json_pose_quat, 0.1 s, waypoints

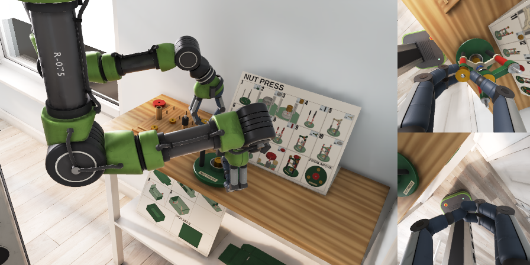R 422 -256 177, 0 0 -100, -28 -96 0, 0, tips 0 -4 128, 12 4 130, -12 5 130. L 516 7 197, 0 0 -100, 96 -28 0, 18, tips 0 18 145, 12 -17 146, -12 -16 146. Base. Camera -32 -770 770, 47 69 -55, 85 -52 7
{"right": {"position": [0.422, -0.256, 0.177], "rotation": [0.002, -0.990, 0.143, -0.002], "gripper": 0.000, "thumb": [0.000, -0.004, 0.128], "index": [0.012, 0.004, 0.130], "middle": [-0.012, 0.005, 0.130]}, "left": {"position": [0.516, 0.007, 0.197], "rotation": [0.002, 0.801, 0.599, -0.001], "gripper": 0.018, "thumb": [0.000, 0.018, 0.145], "index": [0.012, -0.017, 0.146], "middle": [-0.012, -0.016, 0.146]}, "base": [0.000, 0.000, 0.000]}

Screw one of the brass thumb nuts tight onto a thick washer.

{"right": {"position": [0.422, -0.255, 0.177], "rotation": [0.000, -0.990, 0.141, 0.002], "index": [0.012, 0.003, 0.130]}, "left": {"position": [0.515, 0.010, 0.199], "rotation": [0.001, 0.618, 0.786, -0.001], "gripper": 0.024, "thumb": [0.000, 0.022, 0.145], "index": [0.012, -0.020, 0.146], "middle": [-0.012, -0.020, 0.146]}}
